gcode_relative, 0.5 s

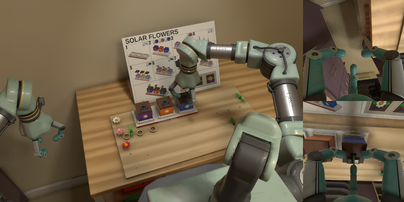R 554 -152 86, -1 0 -100, -45 -89 1, 41, tips 0 -29 133, 24 14 133, -24 14 133. L 447 387 146, 0 -1 -100, 30 -95 1, 42, tips 0 29 133, 25 -14 133, -25 -14 133. Base. Camera -115 177 847, 66 -18 -73, -29 -96 -3

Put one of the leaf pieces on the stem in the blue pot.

T1 G91 G1 X-15.7 Y0.4 Z8.7 A0.0 B0.0 C0.0 S41.2
T1 M100 (index) 1.1 0.4 0.0
T2 G91 G1 X0.0 Y0.0 Z0.0 A0.0 B0.0 C0.0 S41.9
